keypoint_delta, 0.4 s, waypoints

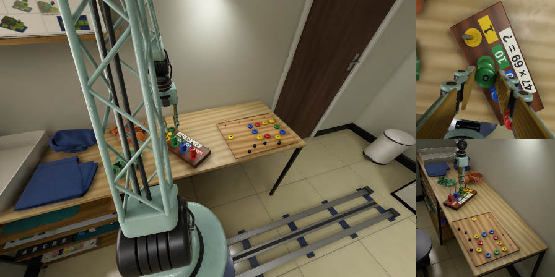R -210 553 668, 0 100 0, 95 0 30, 39. Base. Head -108 44. Camera 727, 0 69 72, 100 0 0

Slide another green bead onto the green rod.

R500537499509500505491500499
